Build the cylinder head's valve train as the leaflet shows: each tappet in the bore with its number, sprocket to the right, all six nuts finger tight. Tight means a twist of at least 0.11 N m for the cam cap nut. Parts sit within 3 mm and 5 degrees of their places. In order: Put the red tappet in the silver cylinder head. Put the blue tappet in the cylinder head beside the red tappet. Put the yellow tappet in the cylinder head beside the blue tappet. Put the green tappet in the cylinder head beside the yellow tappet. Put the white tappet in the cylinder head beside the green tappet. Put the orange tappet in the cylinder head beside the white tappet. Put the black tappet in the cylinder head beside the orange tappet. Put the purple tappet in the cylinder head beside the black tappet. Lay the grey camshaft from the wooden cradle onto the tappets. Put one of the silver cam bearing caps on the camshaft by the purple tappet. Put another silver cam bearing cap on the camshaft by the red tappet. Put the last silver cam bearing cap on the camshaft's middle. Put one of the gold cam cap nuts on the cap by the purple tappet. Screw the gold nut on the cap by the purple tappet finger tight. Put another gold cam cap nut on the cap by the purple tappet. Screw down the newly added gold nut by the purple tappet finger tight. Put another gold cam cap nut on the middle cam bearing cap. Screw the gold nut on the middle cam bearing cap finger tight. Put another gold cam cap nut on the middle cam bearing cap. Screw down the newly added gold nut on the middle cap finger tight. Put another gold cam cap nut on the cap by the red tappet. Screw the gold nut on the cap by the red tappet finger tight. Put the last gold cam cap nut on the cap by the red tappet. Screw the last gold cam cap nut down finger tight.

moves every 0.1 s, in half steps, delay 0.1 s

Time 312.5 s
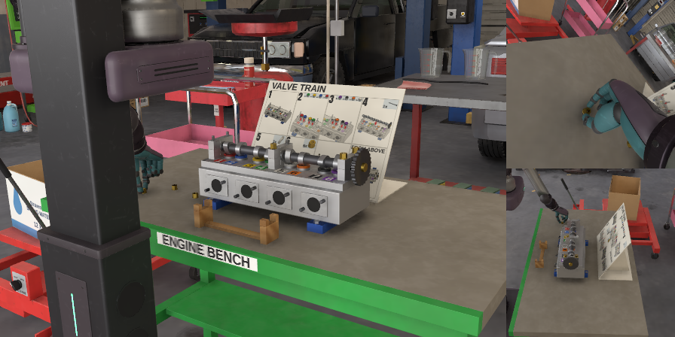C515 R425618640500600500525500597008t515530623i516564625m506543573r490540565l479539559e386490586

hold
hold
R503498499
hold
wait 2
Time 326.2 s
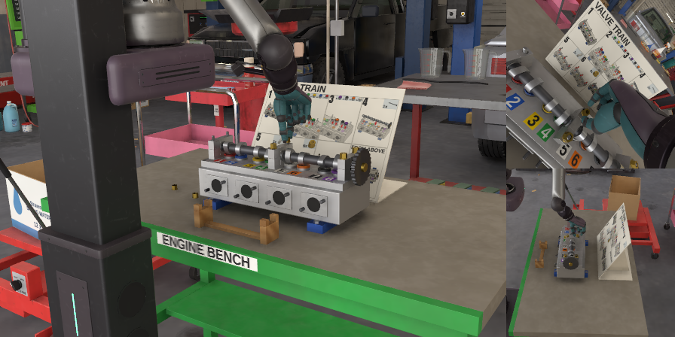C515 R522577608501600499525500597013t515527624i515566625m506544574r490540566l479539559e467458611

R499498493501352503500
R502500492499352502500e541564507
R502500492499352502500e527564509
R502500492499350502500e510562512
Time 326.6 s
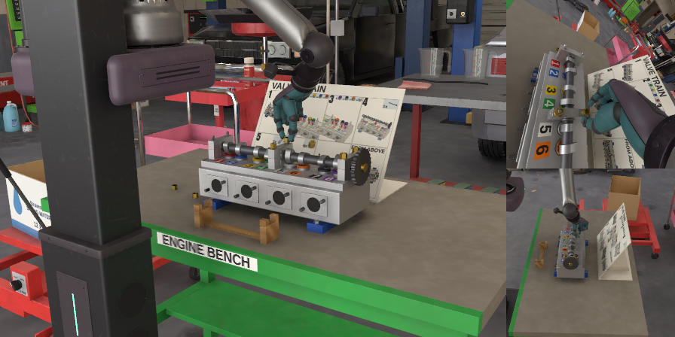C515 R521577608501600500444501583013t515527624i515566625m506544574r490540566l479539559e477467612

R501498494499350502500e496560513
R502500496499350502500
R501500498499352502500
R501500498497352501500
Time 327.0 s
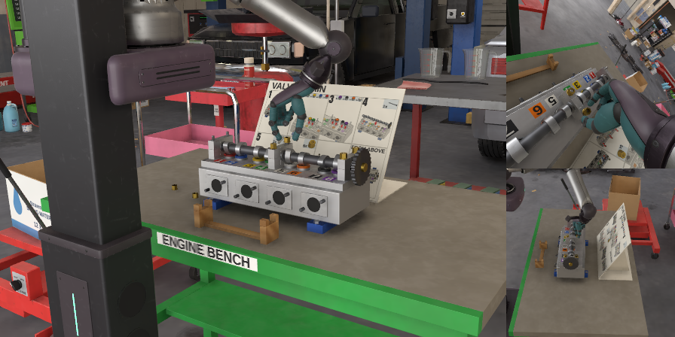C515 R521577607501600501401500512013t515527624i515566625m506544574r490540566l479539559e477477614

R501500498497352501500
R501502498498352499500
R501504498500352500500
R500504500500352500500e374522507
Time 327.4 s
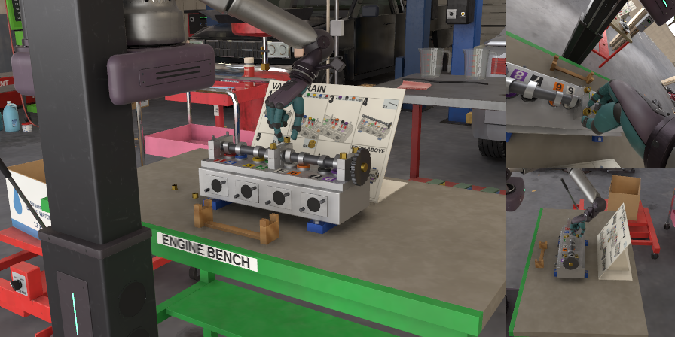C515 R521577607500600500425500434013t515527624i515566625m506544574r490540566l479539559e466482617

R501502498498352499500
R501500498498352499500
R501498498499354497500
R501498498501360498500
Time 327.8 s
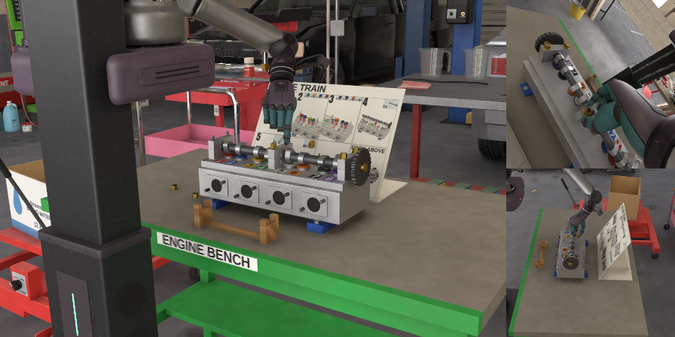C515 R521578607499600500500500400013t515527624i515566625m506544574r490540566l479539559e446485618

R501498498501378498500
R499498497499402497500
R501498498499438497500
hold
